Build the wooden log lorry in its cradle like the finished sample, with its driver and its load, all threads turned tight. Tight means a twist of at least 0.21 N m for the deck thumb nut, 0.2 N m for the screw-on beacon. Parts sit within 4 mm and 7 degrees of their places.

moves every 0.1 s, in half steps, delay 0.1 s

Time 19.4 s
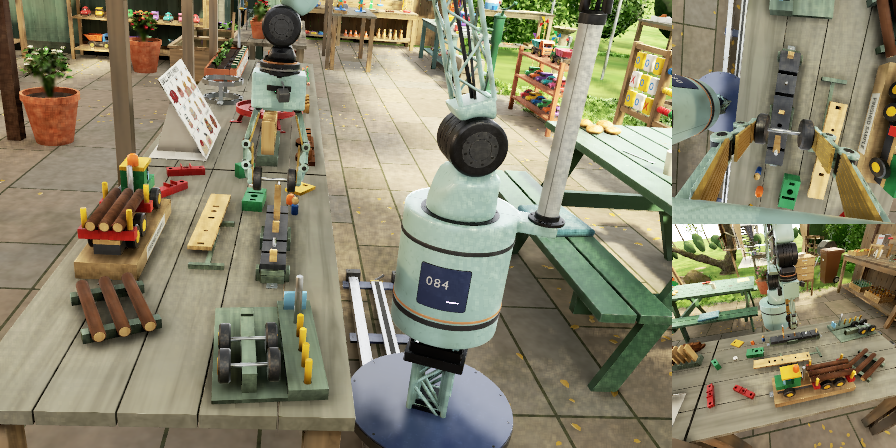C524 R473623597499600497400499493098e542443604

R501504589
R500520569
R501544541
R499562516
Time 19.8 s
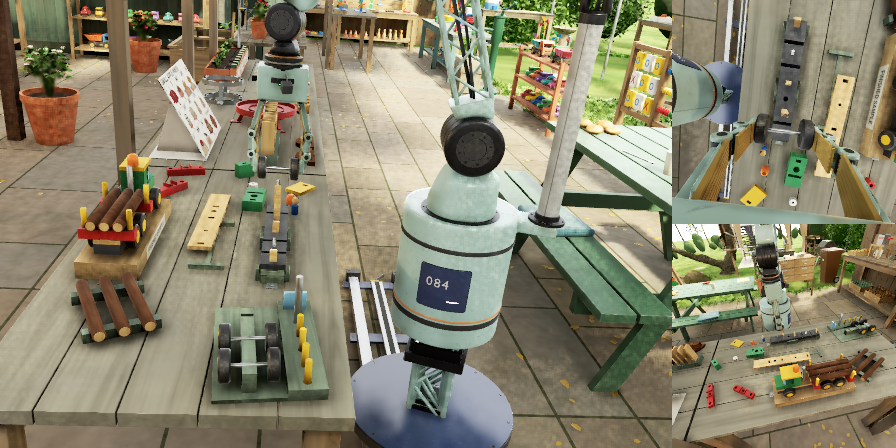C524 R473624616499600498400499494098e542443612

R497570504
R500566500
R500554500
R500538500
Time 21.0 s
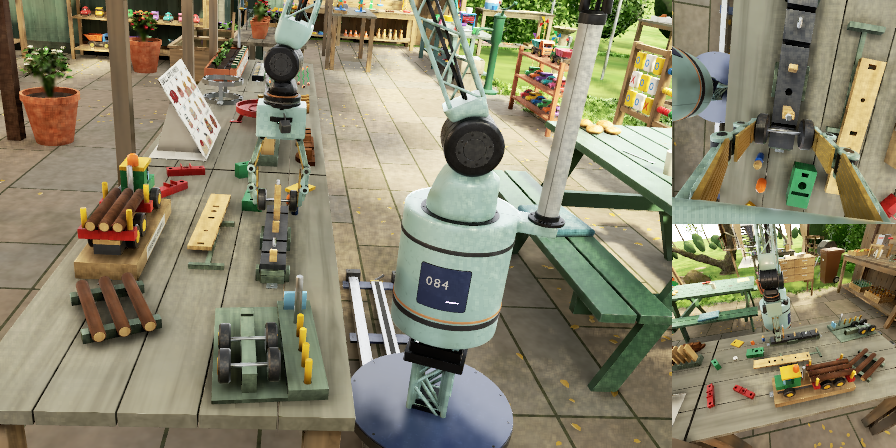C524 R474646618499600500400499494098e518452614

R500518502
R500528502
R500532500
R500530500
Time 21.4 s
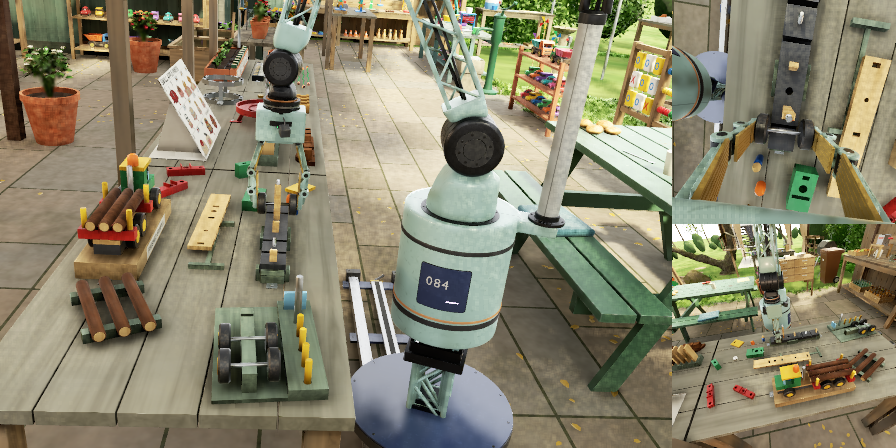C524 R473649619500600500400500494098e514454615

R500524500
R500518500
R500516500
hold
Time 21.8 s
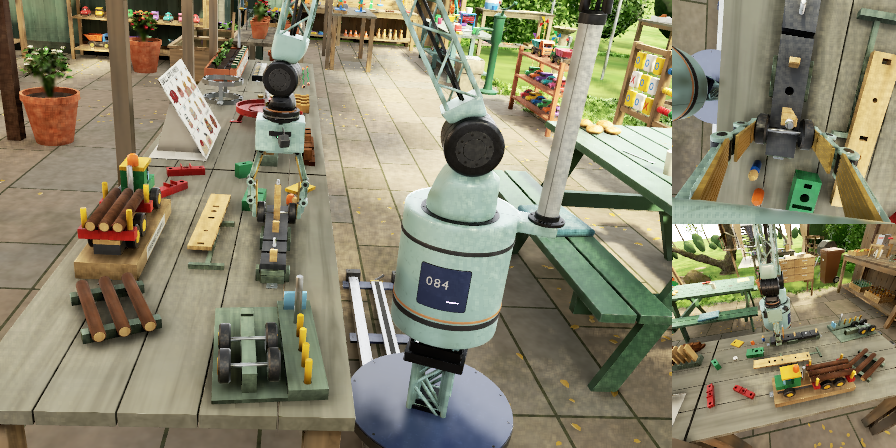C524 R473655618499600500400499494098e508458615

hold
hold
hold
R500500500500500500513
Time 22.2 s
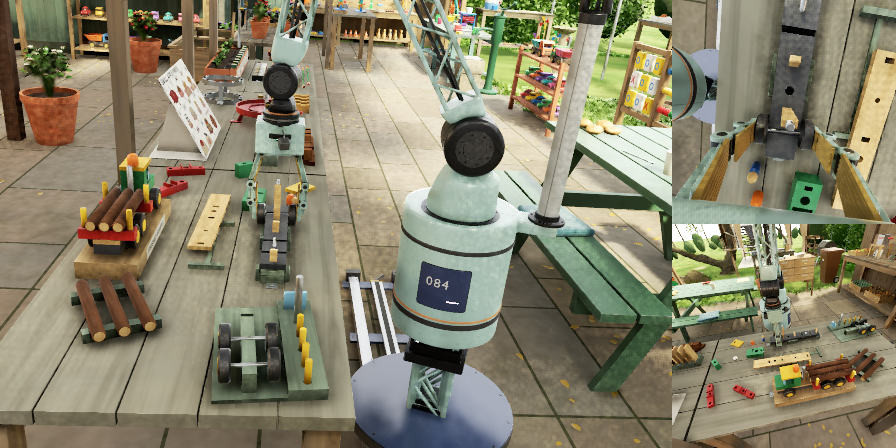C524 R473656619499600500400499494098e506458615

hold
hold
hold
hold
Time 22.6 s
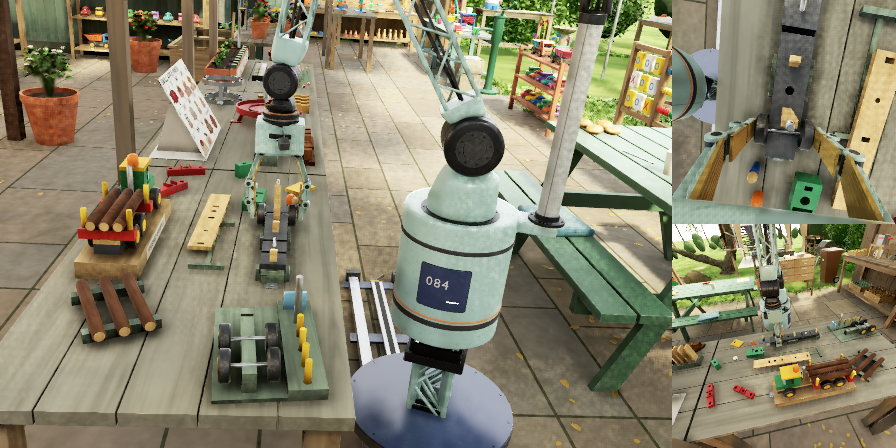C524 R473656619499600500400499494112e506458615

hold
R500498500
R500482500
R500466500
R502450498
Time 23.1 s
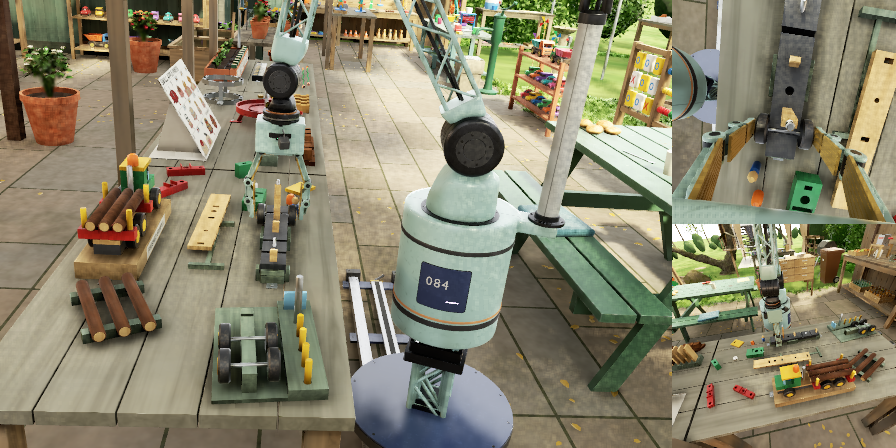C524 R473655619499600500400499494112e508457615

R500444490500500498506
R500450465
R499466437
R499478413
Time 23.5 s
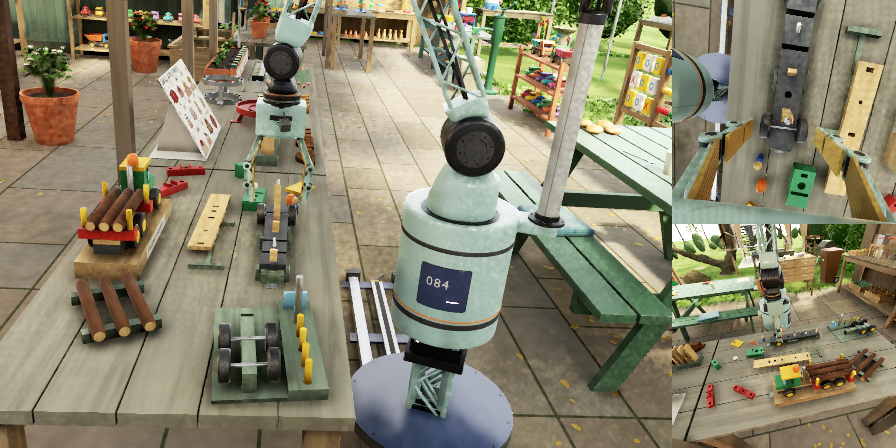C524 R473644615499600500400500494118e521451612

R499484398498498500500
R498488392
R500488391496498499500
R498488390
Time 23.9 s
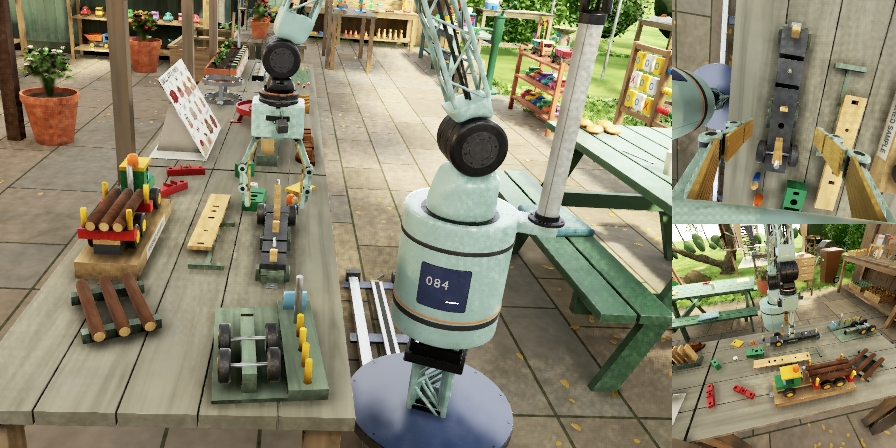C524 R473639595500600502400500494118e525449599

R500488391494496499500
R500488391
R500488391
R498488390494498499500
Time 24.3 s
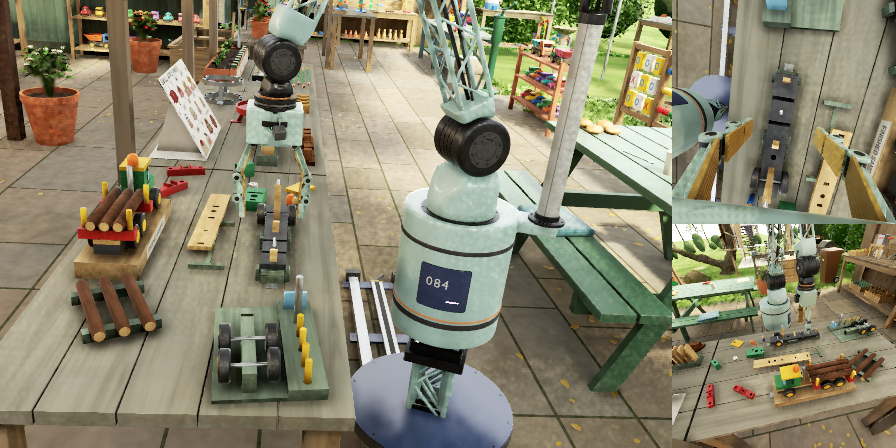C524 R473636571499600503400500492118e528449587

R498488390494496499500
R500490391
R500490391494498499500
R499488388
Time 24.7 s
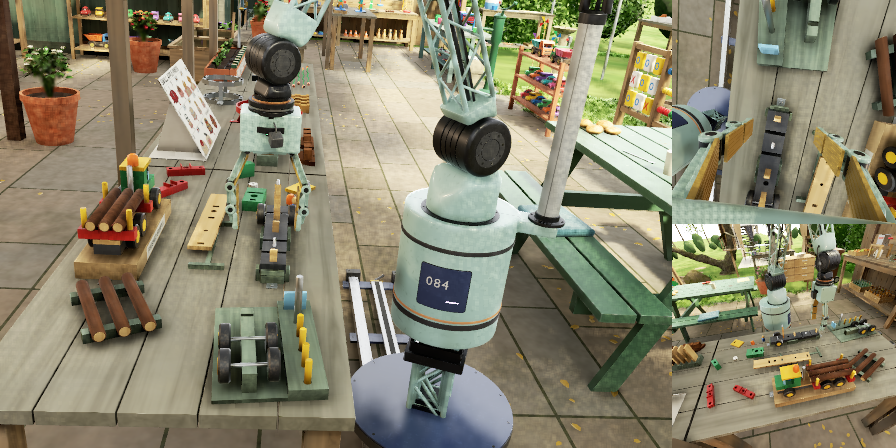C524 R473634548499600503400500490118e530450576

R498488390494498499500
R500488391494496499500
R500490391
R500492391494498499500
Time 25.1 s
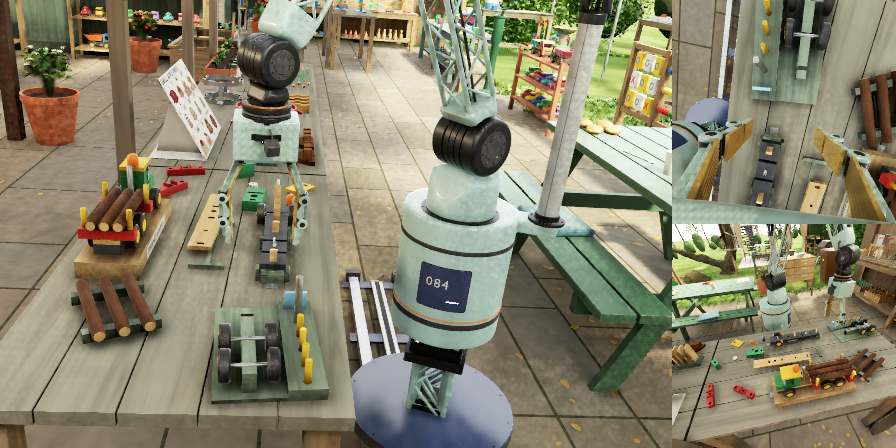C524 R473631524499600502401499488118e531452565

R498494390
R498496390496498499500
R498504390496496499500
R498516394
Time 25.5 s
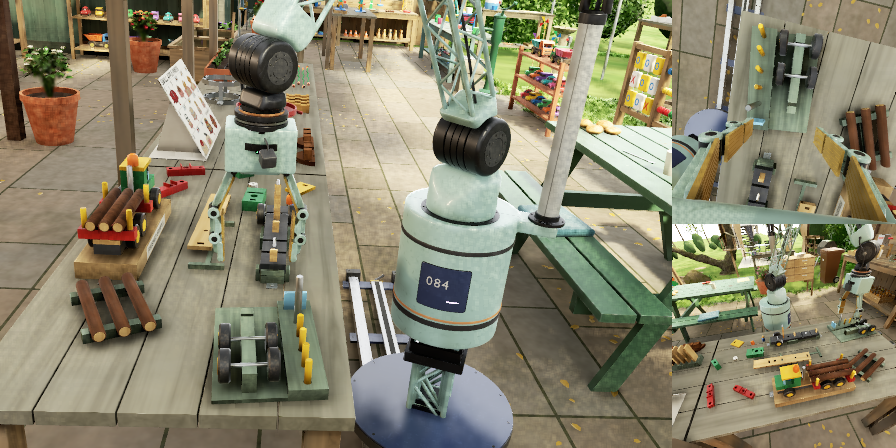C524 R473628501499600502401500487118e531456553

R498524402
R499532421
R500538441
R500538464
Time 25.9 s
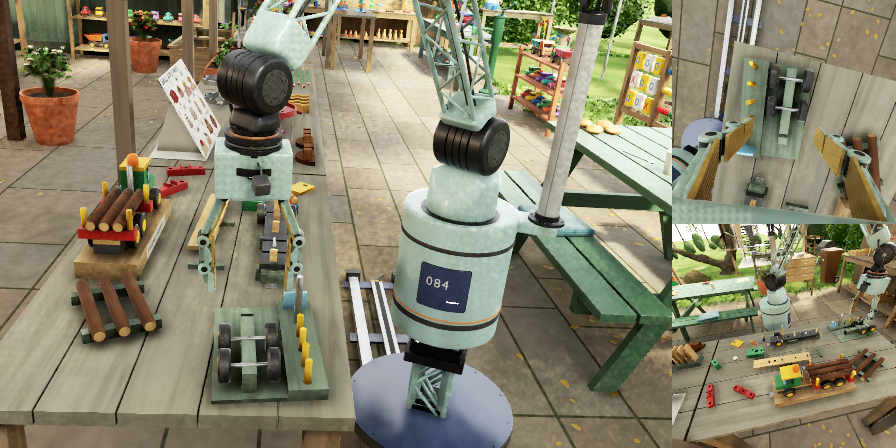C524 R473633480500600503401500486118e528464539

R499534480
R499526492
R499520496
R500512500
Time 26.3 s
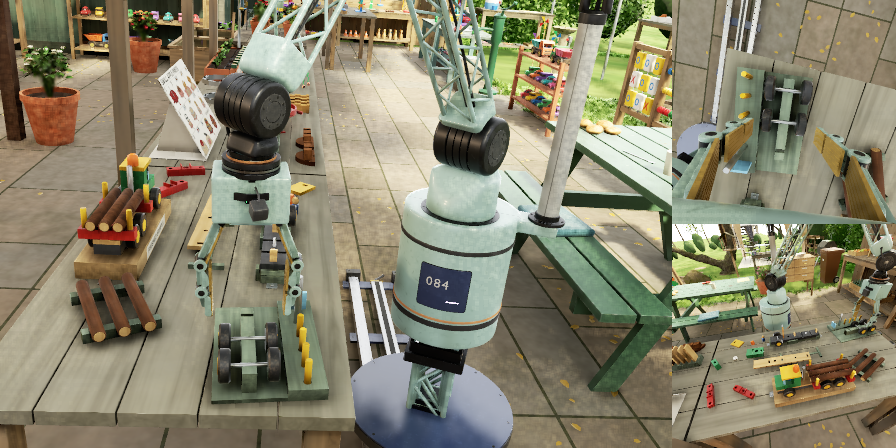C524 R473640475500600501401500486118e525468534

R500510500498498500500
hold
hold
hold
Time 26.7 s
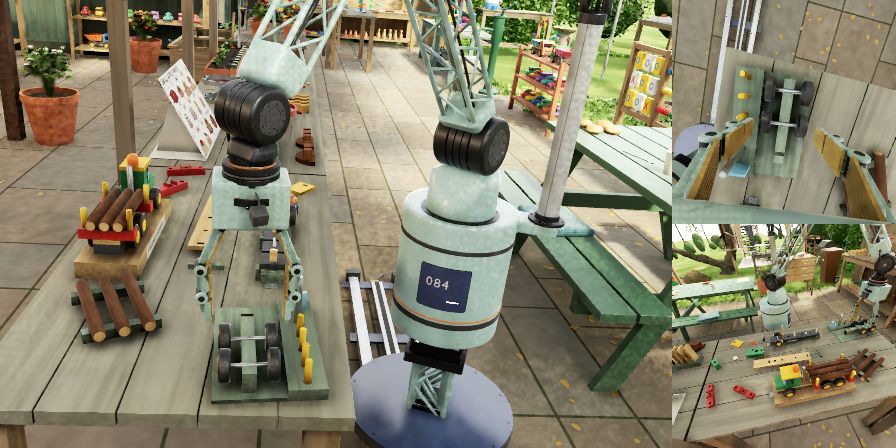C524 R473642475500600500401500485118e524469533

R500518500
R500538498500498500500
R500550498
R500546500
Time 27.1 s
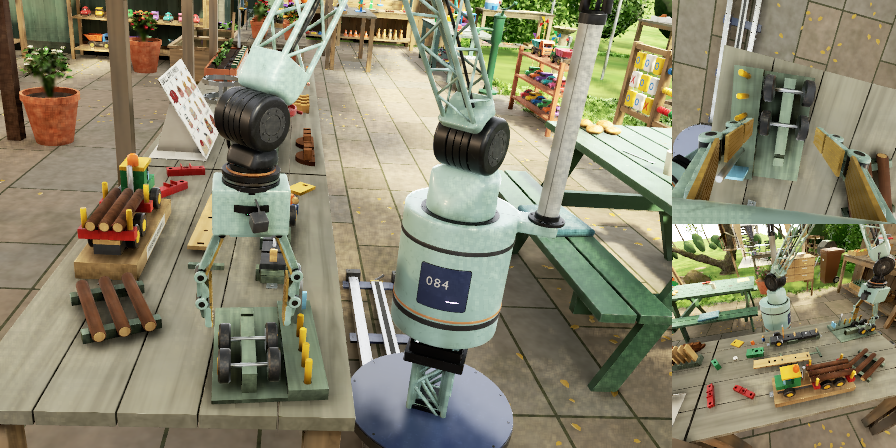C524 R473646475500600500401500484118e522471531

R502538500
R500524500
R502510500
R500504500
